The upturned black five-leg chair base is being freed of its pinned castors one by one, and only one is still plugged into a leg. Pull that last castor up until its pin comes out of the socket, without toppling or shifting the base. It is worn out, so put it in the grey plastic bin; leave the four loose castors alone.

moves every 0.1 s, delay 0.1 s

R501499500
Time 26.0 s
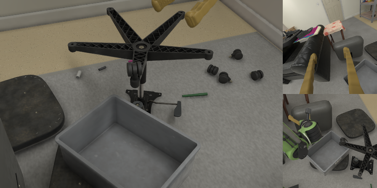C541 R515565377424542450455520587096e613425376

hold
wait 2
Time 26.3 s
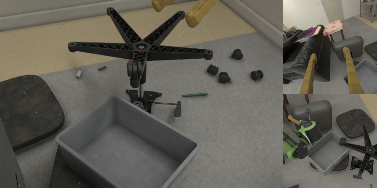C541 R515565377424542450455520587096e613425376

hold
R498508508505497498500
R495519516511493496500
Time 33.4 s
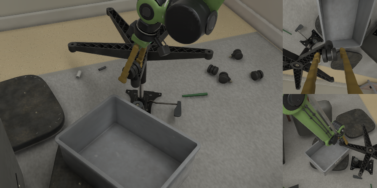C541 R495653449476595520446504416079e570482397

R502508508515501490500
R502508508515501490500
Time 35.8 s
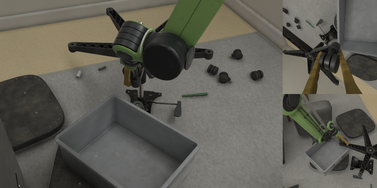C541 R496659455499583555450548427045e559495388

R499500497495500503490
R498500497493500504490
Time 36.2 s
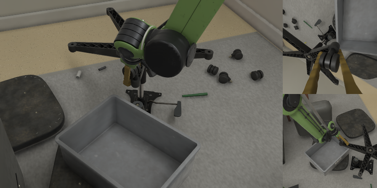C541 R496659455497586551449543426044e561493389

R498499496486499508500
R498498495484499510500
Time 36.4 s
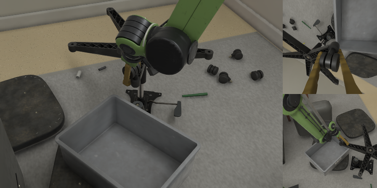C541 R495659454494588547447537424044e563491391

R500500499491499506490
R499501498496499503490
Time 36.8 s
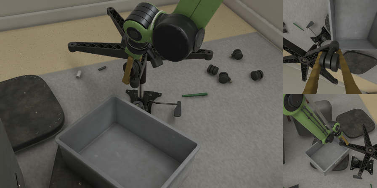C541 R495658454488592538446526420042e565489394

hold
hold
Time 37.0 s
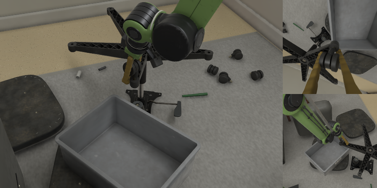C541 R495658454488592538446526420041e565489394

R501501499504500498500
R501500500508500495500
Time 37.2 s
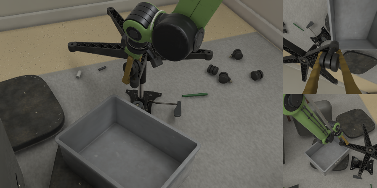C541 R495658454489591540446528421041e564489393

R501497500509500494500
R501493501508500494500
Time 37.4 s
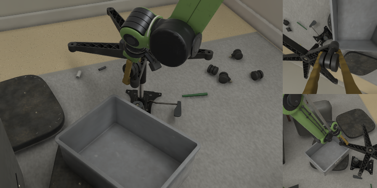C541 R496658454492589545447534422040e563490392

R501486501
R501481498
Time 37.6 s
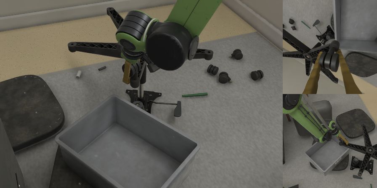C541 R496656454495587550449541424040e562490389

R502477487499500500500
R503479475498500500500
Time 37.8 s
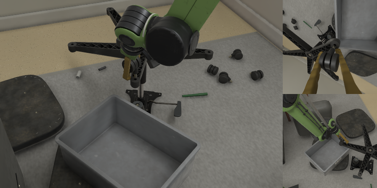C541 R496650452496587549449540424040e563485387

R505486460495500500500
R506497451491499501500
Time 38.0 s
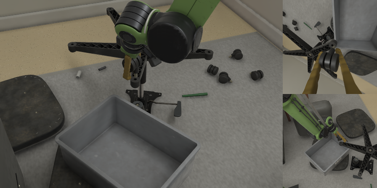C541 R497647443496588547449538423040e563480383

R505507447487499501500
R506515448484499501500
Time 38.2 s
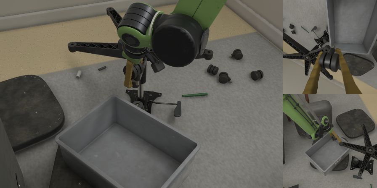C541 R498647435494591542449533421040e563478381

R505524451483498501500
R504532457483498501500
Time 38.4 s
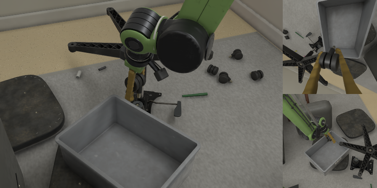C541 R499652424493595531449524417040e562477379

R503541466483499500500
R503547475484499500500
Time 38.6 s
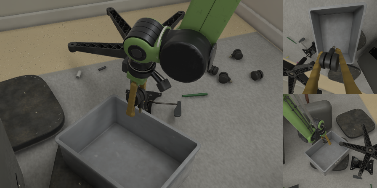C541 R500659415492598520450514414040e561481379

R502551485488499501500
R501552491492499501500
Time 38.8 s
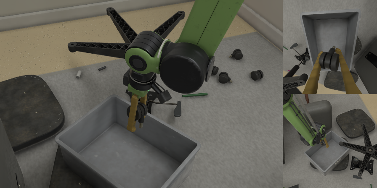C541 R500670410492599510451505413040e558489381

R500548495495499500500
R500542498498500500500
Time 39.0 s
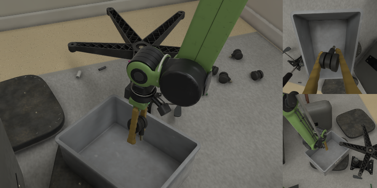C541 R500682409492600505452500413040e556499384

R501531500
R501520500
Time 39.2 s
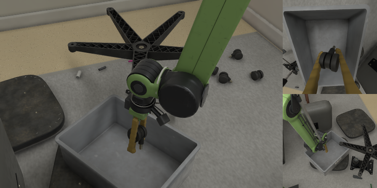C541 R500692408492600504451500413040e554511385

R500509500
hold
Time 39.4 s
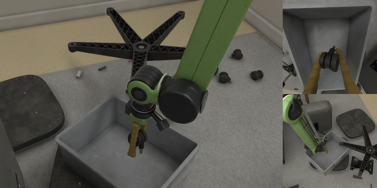C541 R500694408492600504451500413040e554514385

hold
hold
R501499501
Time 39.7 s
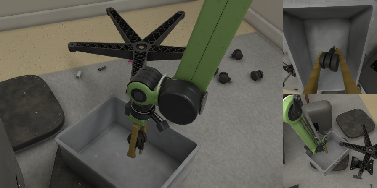C541 R500694408492600504451500413040e554514385

R501499501500500500538
hold
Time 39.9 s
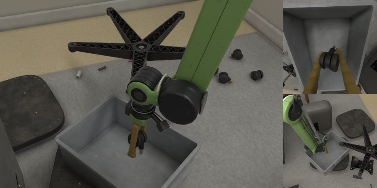C541 R500694408492600504451500413040e554514385

hold
R500499500
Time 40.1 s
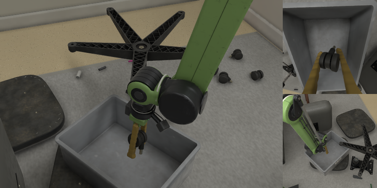C541 R500694408492600504451500413053e554514385

hold
hold
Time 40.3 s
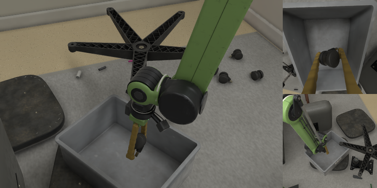C541 R500694408492600504451500413063e554514385

hold
hold
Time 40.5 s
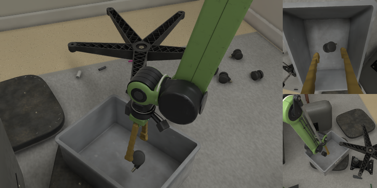C541 R500694408492600504451500413079e554514385

hold
hold
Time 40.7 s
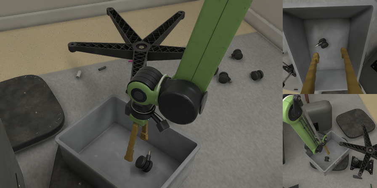C541 R500694408492600504451500413079e554514385

R500493500500500500517
R500481500
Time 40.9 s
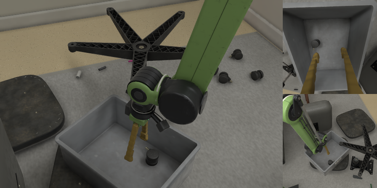C541 R500694408492600504451500413079e554514385

R500468500
R500459501
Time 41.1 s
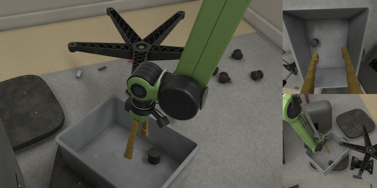C541 R500689408492600504451500413087e554511385

R500459501
R500466500
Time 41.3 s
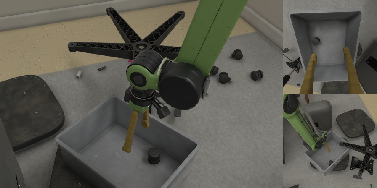C541 R500680408492600504451500413096e556502384

R500479500
R500491500
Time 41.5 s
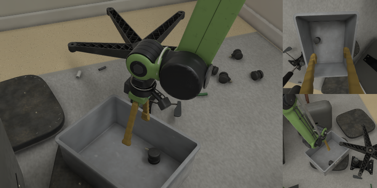C541 R500673408492600504451500413096e557495383

hold
hold
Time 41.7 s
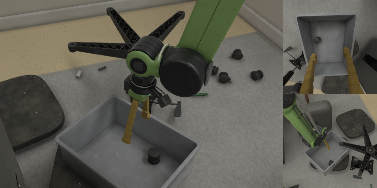C541 R500672408492600504451500413096e558493383

hold
R501499501
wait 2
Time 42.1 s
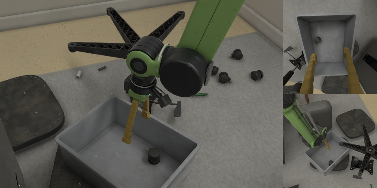C541 R500672408492600504451500413096e558493383

hold
hold
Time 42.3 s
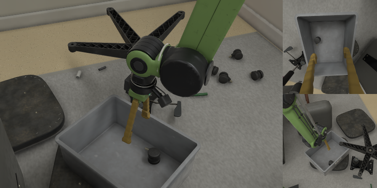C541 R500672408492600504451500413096e558493383

hold
hold
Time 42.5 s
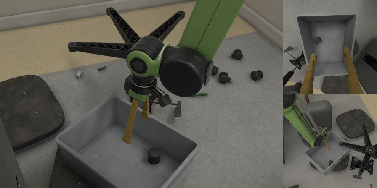C541 R500672408492600504451500413096e558493383

hold
hold
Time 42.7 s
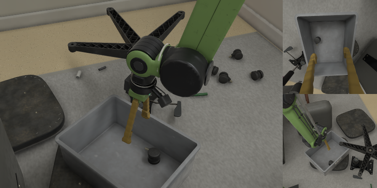C541 R500672408492600504451500413096e558493383

hold
hold
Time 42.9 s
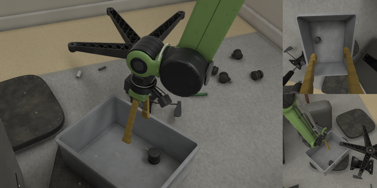C541 R500672408492600504451500413096e558493383

done
